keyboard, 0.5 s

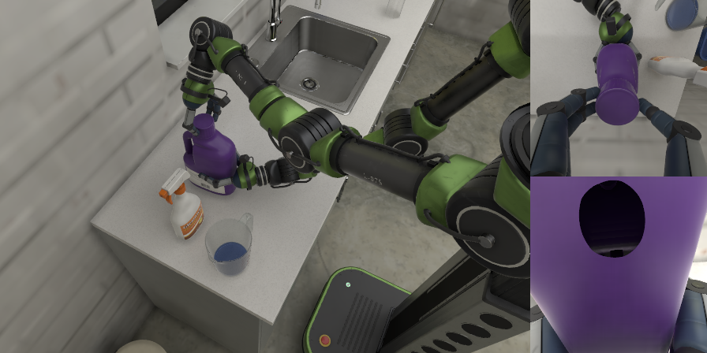R -142 944 683, -91 5 41, 41 0 91, 84, tips 0 -52 144, 12 50 146, -12 50 147. L -146 763 682, 0 100 0, -53 0 -85, 49, tips 0 33 145, 12 -32 146, -12 -34 146. Camera 1952, 2 83 56, 100 -2 0

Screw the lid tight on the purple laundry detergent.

R> x15 L> e5 x15
